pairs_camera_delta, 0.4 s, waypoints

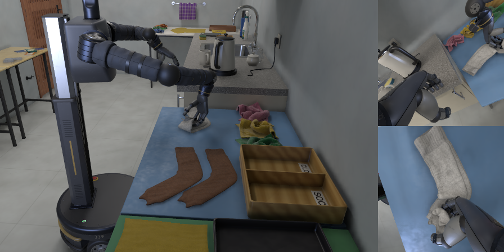R -5 -38 1502, -68 68 -28, 38 65 67, 59, tips 15 13 125, 21 82 126, 4 90 123, -13 82 122, -28 85 110. L -117 -316 1744, -2 90 44, -100 -1 -3, 52, tips 15 -13 124, 21 -80 125, 4 -81 125, -13 -81 122, -28 -83 109. Base. Camera 670, 2 -90 -43

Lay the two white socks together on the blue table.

R: position x=-1 y=-17 z=-10 rotation rx=+9.9 ry=+5.8 rz=-11.1 grip=+20 thumb thumb_x=+0 thumb_y=-9 thumb_z=+0 index index_x=+0 index_y=+7 index_z=+0 middle middle_x=+1 middle_y=+13 middle_z=+0 ring ring_x=+0 ring_y=+8 ring_z=+0 little little_x=+0 little_y=+6 little_z=-1 | L: position x=+0 y=+0 z=+0 rotation rx=+0.1 ry=+0.0 rz=+0.0 grip=-1 thumb thumb_x=+0 thumb_y=+0 thumb_z=+0 index index_x=+0 index_y=+0 index_z=+0 middle middle_x=+0 middle_y=+0 middle_z=+0 ring ring_x=+0 ring_y=+0 ring_z=+0 little little_x=+0 little_y=+0 little_z=+0 | base forward=+0 left=+0 turn_left=+0.0
